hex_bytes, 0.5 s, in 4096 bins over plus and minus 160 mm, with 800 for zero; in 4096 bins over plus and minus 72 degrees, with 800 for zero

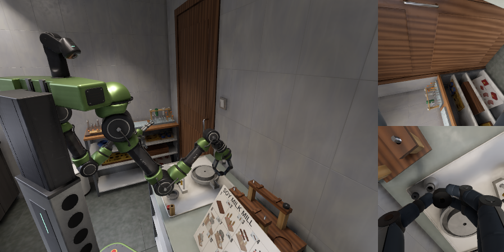R 178 604 836, -2 100 -2, -100 -2 3, 18, tips 0 -19 144, 12 15 146, -12 19 146. L -303 554 1257, 66 33 67, -26 94 -20, 126, tips 0 103 127, 12 -102 129, -12 -102 129. Base. Camera 805, 0 36 93, 100 1 0

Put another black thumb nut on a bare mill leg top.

89425A6FB7FF806931FA380085A7C08007BF7DA8007BF7CD800800800800800800000800800800800800800800800800800800800
